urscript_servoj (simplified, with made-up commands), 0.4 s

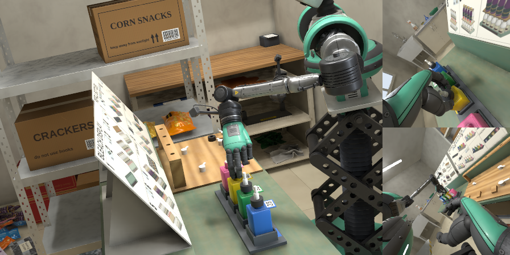R joints -27 12 -2 139 95 -80 14, 197 -5 183, -59 80 -1, 81 59 -1, 51, tips 15 14 124, 24 80 126, 6 80 125, -10 40 66, -21 39 60. L joints 56 91 -59 113 56 -102 123, 371 524 128, 0 0 -100, 20 -98 0, 25, tips 15 -26 124, 24 -64 125, 6 -67 125, -10 -40 63, -21 -39 57. Torso joints 256. Base. Camera 200 1676 707, 22 -91 -34, -97 -17 -17
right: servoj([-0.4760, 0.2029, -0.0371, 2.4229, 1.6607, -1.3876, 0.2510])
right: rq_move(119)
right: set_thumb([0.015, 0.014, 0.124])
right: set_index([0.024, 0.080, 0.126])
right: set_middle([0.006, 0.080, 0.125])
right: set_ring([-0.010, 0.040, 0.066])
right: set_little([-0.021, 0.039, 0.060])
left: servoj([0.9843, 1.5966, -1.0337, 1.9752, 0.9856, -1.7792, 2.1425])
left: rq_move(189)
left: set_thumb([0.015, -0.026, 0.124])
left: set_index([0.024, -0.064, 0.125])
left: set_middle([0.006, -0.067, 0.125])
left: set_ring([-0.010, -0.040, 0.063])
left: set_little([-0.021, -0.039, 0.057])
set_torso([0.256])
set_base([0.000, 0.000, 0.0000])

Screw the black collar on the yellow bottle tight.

right: servoj([-0.4768, 0.2019, -0.0406, 2.4143, 1.6587, -1.3869, 0.2438])
right: rq_move(120)
right: set_thumb([0.015, 0.013, 0.124])
right: set_middle([0.006, 0.079, 0.125])
left: servoj([1.0205, 1.8722, -1.1957, 2.1538, 0.8967, -1.2176, 1.6200])
left: rq_move(229)
left: set_thumb([0.018, -0.050, 0.116])
left: set_index([0.022, -0.051, 0.121])
left: set_middle([0.005, -0.054, 0.121])
left: set_ring([-0.010, -0.040, 0.058])
left: set_little([-0.021, -0.039, 0.053])
set_torso([0.258])
set_base([0.000, 0.000, 0.0001])
